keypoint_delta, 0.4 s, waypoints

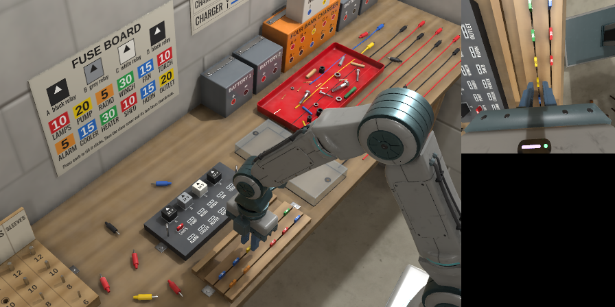R 57 1098 774, -1 100 0, 75 1 -66, 18. Base. Camera 1150, 1 72 69, 100 -1 0

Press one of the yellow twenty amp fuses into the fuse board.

R500516500
